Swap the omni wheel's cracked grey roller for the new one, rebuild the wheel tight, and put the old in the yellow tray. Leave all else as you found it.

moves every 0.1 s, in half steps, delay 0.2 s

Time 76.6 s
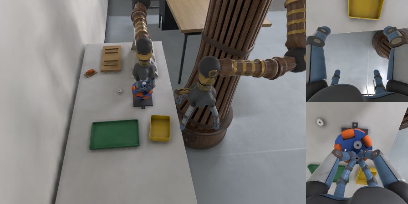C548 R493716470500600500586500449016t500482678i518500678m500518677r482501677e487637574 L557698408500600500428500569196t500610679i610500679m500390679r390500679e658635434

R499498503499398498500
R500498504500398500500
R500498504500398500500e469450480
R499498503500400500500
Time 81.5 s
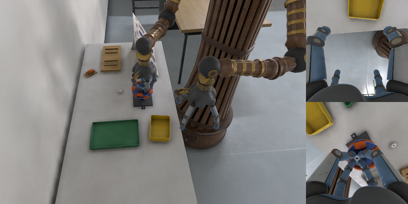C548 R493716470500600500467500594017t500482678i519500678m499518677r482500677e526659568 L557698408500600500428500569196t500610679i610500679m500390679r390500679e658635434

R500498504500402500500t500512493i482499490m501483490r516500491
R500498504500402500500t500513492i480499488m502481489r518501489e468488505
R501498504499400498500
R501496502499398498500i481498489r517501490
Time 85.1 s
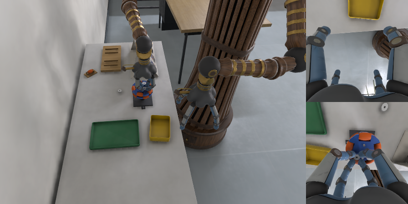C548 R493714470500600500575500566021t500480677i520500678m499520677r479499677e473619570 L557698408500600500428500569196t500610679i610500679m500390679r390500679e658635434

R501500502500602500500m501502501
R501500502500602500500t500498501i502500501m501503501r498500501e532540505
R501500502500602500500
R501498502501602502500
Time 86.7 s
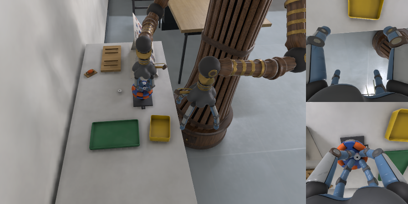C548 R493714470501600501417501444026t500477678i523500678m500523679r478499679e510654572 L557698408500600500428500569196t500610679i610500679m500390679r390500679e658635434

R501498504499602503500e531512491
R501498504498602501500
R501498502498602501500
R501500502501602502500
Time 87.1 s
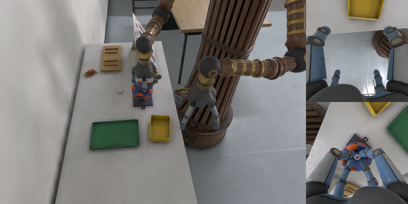C548 R493714470500600500402500520026t500477678i523500678m500523679r478499679e518657571 L557698408500600500428500569196t500610679i610500679m500390679r390500679e658635434

R499504503501600502500e517504487
R500508504501596502500t500501500i499500500m500498500r502501500
R500506504500580500500t500504500i496500500m500495500r504501500
R501504504498558501500
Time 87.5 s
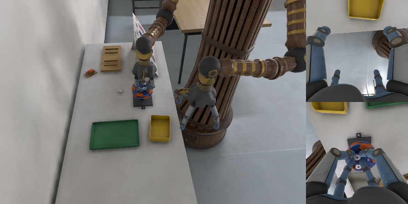C548 R493715470500600501445500583026t500478678i523500678m500523679r478500679e524659568 L557698408500600500428500569196t500610679i610500679m500390679r390500679e658635434

R501502502499532503500t500504500i496500500m500496500r504500500
R501500502501512502500t500502499i496500498m500496498r504500498
R499500503500502500500t500507495i488500493m500488493r512499493
Rt500511493i482500489m500482489r517499489
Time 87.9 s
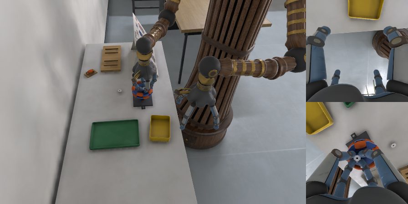C548 R493716470500600500471500596020t500480679i521500679m500520679r481501679e526660568 L557698408500600500428500569196t500610679i610500679m500390679r390500679e658635434

R501498504500494500500t500509495i486501492m500486492r513500492
R501496502500460500500i487501493m500487493
R501496502500422500500e474492503
R500496504500406500500t500510495i484499491m501484491r515501492
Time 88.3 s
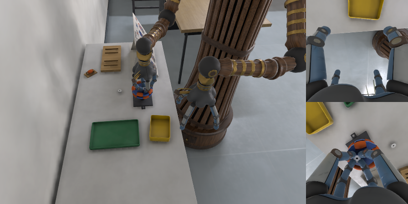C548 R493716470500600501458499591017t500481678i519501678m500518678r482500678e526659568 L557698408500600500428500569196t500610679i610500679m500390679r390500679e658635434

R500496504499402498500t500511494i482499490m501482489r517501490
R501496502499402498500t500512493i481499489m501481488r518501489e470486505
R501496502499400498500
R501496504499398498500r519501489
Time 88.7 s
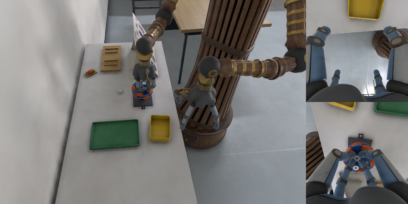C548 R493716470500600500408500538017t500482678i519501678m499518678r482500678e520658570 L557698408500600500428500569196t500610679i610500679m500390679r390500679e658635434

R501496504500398500500i482498489e461484504
R501496502500398500500
R501496504499398498500
R501496504499396498500e454476502
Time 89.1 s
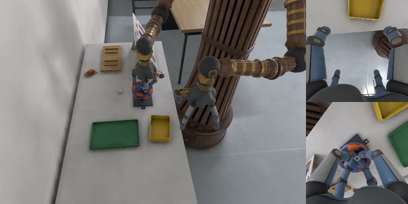C548 R493716470499600500408499461017t500482677i518500677m499518678r482500678e513655572 L557698408500600500428500569196t500610679i610500679m500390679r390500679e658635434

R501496504502394499500
R501496504502394499500
R501496504499394498500e449466500
R501496504499392498500m503481488r519501489
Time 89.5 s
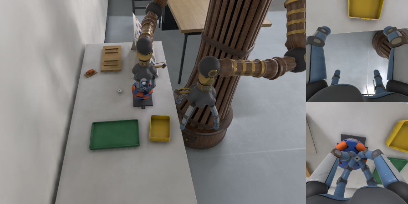C548 R493716470499600500466500406017t500482677i518501677m499518678r482500678e504650574 L557698408500600500428500569196t500610679i610500679m500390679r390500679e658635434

R501496504501392497500
R501496504502394499500e448458492
R501496504500394500500
R501496504499392498500
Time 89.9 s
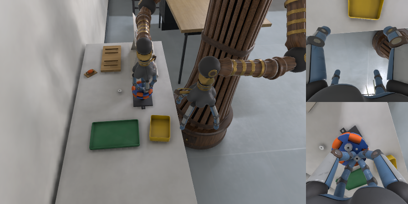C548 R493716470499600500547501412017t500482677i518500677m499518677r482500678e493642574 L557698408500600500428500569196t500610679i610500679m500390679r390500679e658635434

R501496504501394497500e455452487
R501496504501398497500
R501496504499398498500
R501496504500398500500
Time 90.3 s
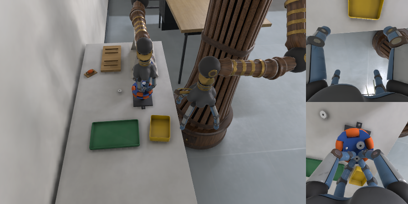C548 R493716470500600500594501465017t500482677i518500677m499518677r482500678e485635574 L557698408500600500428500569196t500610679i610500679m500390679r390500679e658635434

R501496504500398500500i482497489m503482489r519502488e465450479
R501496504499398498500
R499496503499398498500
R499496503500398500500t500511494i485499491m502485492r516502491
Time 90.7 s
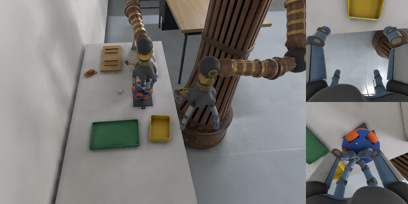C548 R493716470500600500586500551017t500481678i518499677m500517677r482500677e475622570 L557698408500600500428500569196t500610679i610500679m500390679r390500679e658635434

R499496503500414500500t500505498i493500497m501494497r507501497
R499496503500436500500t500499500i500501500m500501500r499500500
R501498502500464500500t500499500i501500500r499500500
R501498502500488500500t500499499m500501499r499500499
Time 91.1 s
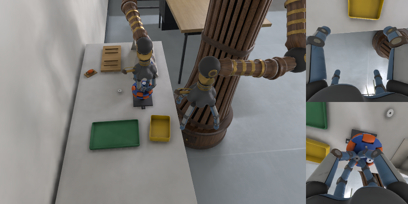C548 R493716470500600500537500593019t500480678i519500678m499518678r481499678e471615568 L557698408500600500428500569196t500610679i610500679m500390679r390500679e658635434

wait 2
Rr501501500
Rt500501500
Rr502501500
R502496499
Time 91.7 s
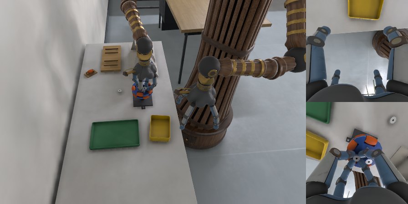C548 R493716470500600500532500595021t500479678i520500678m500519677r480500678e471614567 L557698409500600500428500569196t500610679i610500679m500390679r390500679e658635434

Rr502500499
Ri500499499
Rm500499500r501500499
hold
R501496502500516500500
R501492502500554500500e510516503
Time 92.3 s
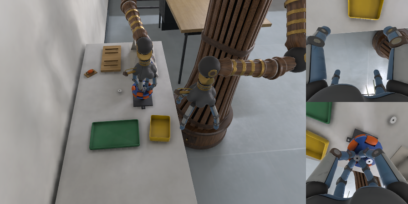C548 R493716470500600500532500595021t500479678i521499677m500520677r481500677e471614567 L557698409500600500428500569196t500610679i610500679m500390679r390500679e658635434

R501488504499586498500i499500500r500499500e514528510
R501492504500598500500e519536512
R501498504500602500500m500500501r499500500e527542509
R501500502500602500500t500499501i501501501m500502501r497500501
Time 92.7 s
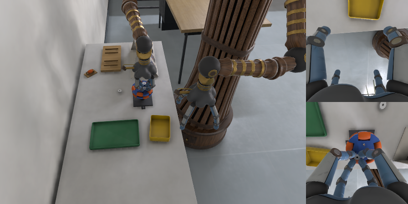C548 R493714470500600500578500562021t500479678i520499677m500519677r481500677e473620570 L557698409500600500428500569196t500610679i610500679m500390679r390500679e658636434

R499500503501602502500t500498501i502501501m500503501
R501500502501602502500i502501501r497500501
R503498501500602500500i502500501m500502501
R503500503500602500500e537540501
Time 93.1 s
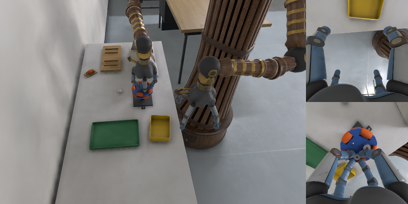C548 R493714470500600500599500487025t500478679i522500678m500522678r478500678e481630573 L557698409500600500428500569196t500610679i610500679m500390679r390500679e658635434

R501500504501602502500t500499500
R501498502501604502500
R503500501500606500500
R501500502501606502500e543534495
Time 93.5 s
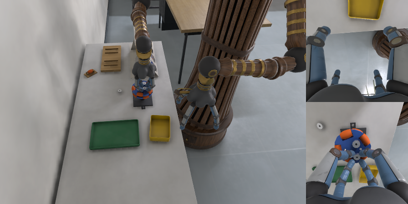C548 R493714470501600500559500419027t500477679i523500679m500523679r477500678e490640574 L557698409500600500428500569196t500610679i610500679m500390679r390500679e658635434

R501500504501606502500
R501498502501608502500
R501500502501608502500e545528490
R501500502501606502500
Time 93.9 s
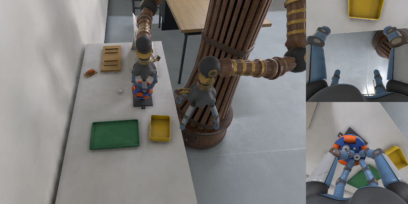C548 R493714470501600500490500400027t500477679i523500679m500523679r477500678e498646574 L557698408500600500428500569196t500610679i610500679m500390679r390500679e658635434

R501498502499606503500
R501498504499606503500e537518491
R501498504500604500500
R501500502500602500500
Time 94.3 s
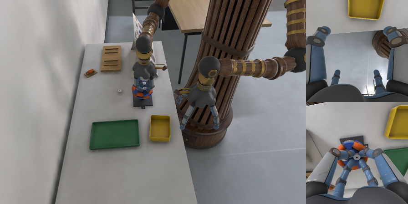C548 R493714470500600500414500449027t500477679i523500679m500523679r477500678e511654572 L557698408500600500428500569196t500610679i610500679m500390679r390500679e658635434

R501500502501602502500
R501498502499602503500e526510490
R501498502499600503500
R500500504501600502500
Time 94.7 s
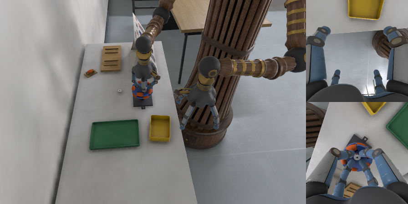C548 R493714470501600500401501517027t500477679i523500679m500523679r477500678e517656570 L557698408500600500428500569196t500610679i610500679m500390679r390500679e658635434

R501506504500600500500
R501508502498592501500t500504500i496500500m500496500r503500500e516504492
R501506502501574502500t500505500i495500500m500495500r504500500
R500504504501552502500m500495500
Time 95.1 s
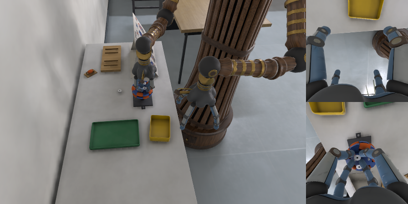C548 R493715469501600500448500585026t500477679i522500679m500522679r477500678e524659569 L557698408500600500428500569196t500610679i610500679m500390679r390500679e658635434

R501500504498526501500t500500499i498500499m500498499r501500500
Rt500504497i492501495m500491495r506500496
R501500504500500500500t500510494i483501490m499483490r514500492
Rt500514493i478501487m499478487r519500489
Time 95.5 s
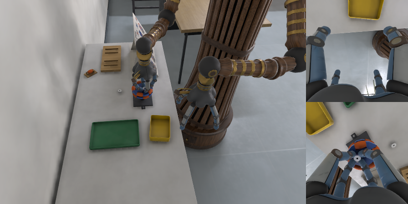C548 R493716470500600500471500596020t500480678i520499679m500520679r481500678e526660568 L557698408500600500428500569196t500610679i610500679m500390679r390500679e658635434

R501496502500486500500
R501496502500448500500
R501496504500416500500
R501496504500404500500m502479488r517501490e470490505
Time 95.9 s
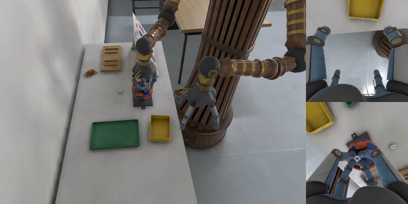C548 R493716470500600500454500589017t500482678i519500678m499518678r482499677e525659568 L557698408500600500428500569196t500610679i610500679m500390679r390500679e658635434

R501496504500400500500i480499488r517502490
R501496504499400498500
R501496502499398498500e463484503
R501496502499398498500
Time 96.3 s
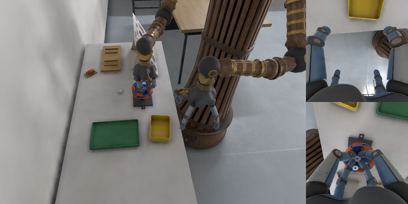C548 R493716470500600500405500533017t500483677i518500678m499519679r482500677e520658570 L557698408500600500428500569196t500610679i610500679m500390679r390500679e658636434

R501496502500398500500
R501498502500398500500e458480503
R501496502499398498500
R501496502499396498500
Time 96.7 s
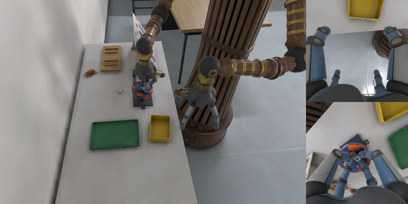C548 R493716470499600500411499455016t500483677i518500678m499519679r482500677e513655572 L557698409500600500428500569196t500610679i610500679m500390679r390500679e658635434

R501498502500394500500e451472499
R501496502500394500500
R501496502501392497500i481498489m503479487r518502490
R501498502501392497500e445460495
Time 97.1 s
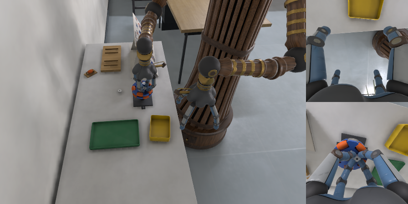C548 R493716470499600500472500404016t500483678i518500678m498518679r482499677e503650574 L557698409500600500428500569196t500610679i610500679m500390679r390500679e658635434

R503498501499392498500
R503496501499392498500
R503496501500394500500e452456490
R503498501500394500500
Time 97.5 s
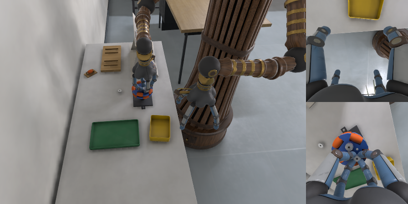C548 R493716470500600500553500415016t500482678i518500678m499518678r482499677e492642574 L557698409500600500428500569196t500610679i610500679m500390679r390500679e658635434

R501498504499396498500
R501496504499398498500i481498489m503480488r518503490
R503498501499398498500e461452482
R503498501500398500500
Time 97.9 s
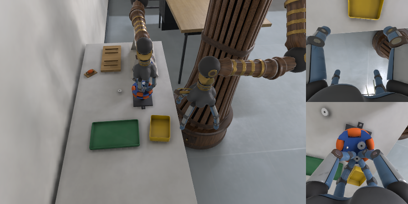C548 R493716470500600500598500480016t500482678i518499678m499518678r482499677e482632573 L557698408500600500428500569196t500610679i610500679m500390679r390500679e658636434

R501498504500398500500
R501498504501398497500
R501498504501400497500
R501498504500406500500t500510495i485499492m502485492r513502493
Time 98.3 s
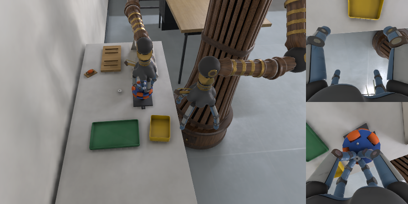C548 R493716470500600500583500556016t500482678i518499678m500518678r482499677e475622570 L557698408500600500428500569196t500610679i610500679m500390679r390500679e658636434

R501498504500422500500t500503498i495500497m501495497r504501497e482464481
R501498502499442498500t500499500i501500500m500501500r499500500
R501498502499468498500t500499500m500501500r499500500
Rt500498500i501500500m500501500r498500500
